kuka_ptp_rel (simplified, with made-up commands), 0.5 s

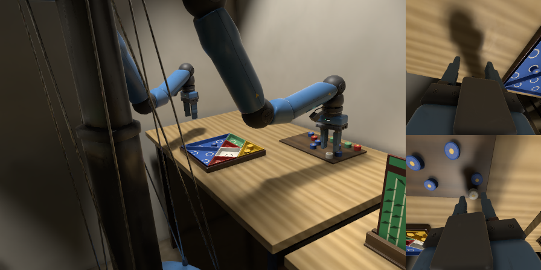R joints 31 18 84 0 -102 -13, 479 -455 55, 0 0 -100, -31 -95 0, 35. L joints 0 19 93 0 -112 -26, 541 219 108, 0 0 -100, -43 -90 0, 60. Torso joints 716. Base. Camera -586 -640 485, 77 55 -33, 55 -83 -9

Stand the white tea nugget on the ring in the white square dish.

R: PTP_REL {A1 0.16, A2 -0.51, A3 -3.18, A4 0.29, A5 3.98, A6 0.41}
